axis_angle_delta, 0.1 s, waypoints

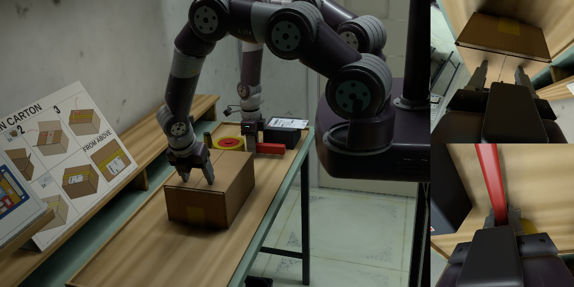R 397 -390 28, 0 0 -100, 7 100 0, 26. L 459 14 140, -5 -42 -90, 99 -10 0, 61. Base. Camera 69 1061 740, 28 -87 -41, -96 -26 -9

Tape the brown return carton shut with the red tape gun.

right position: 0.1 0.0 0.0; rotation: -0.31 -0.01 -0.95 0.4; gripper: 0.0
left position: -0.1 0.0 -0.6; rotation: 0.29 -0.95 -0.15 0.5; gripper: 6.2
base: 0.0 0.0 0.0
